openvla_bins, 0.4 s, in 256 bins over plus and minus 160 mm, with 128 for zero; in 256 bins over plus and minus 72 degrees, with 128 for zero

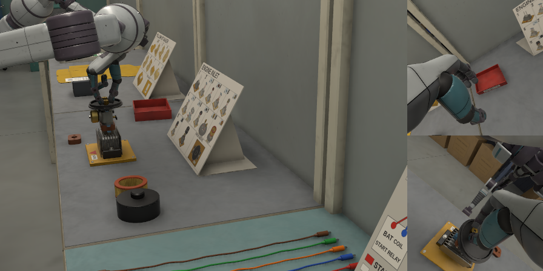R -318 -121 1753, 2 95 32, -90 16 -40, 3, tips 22 42 153, 24 75 155, 9 56 78. L -451 -366 2144, 3 95 32, -95 12 -29, 70, tips 21 -13 153, 34 -103 155, 9 -103 154. Base. Camera 628, -3 -95 -31

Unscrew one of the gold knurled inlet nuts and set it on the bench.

127 128 127 125 44 100 0 128 130 127 129 125 127 128 128 128 128 128 128 128 128 128 151 128 128 128 128 128 128 128 128 128 128 128 128
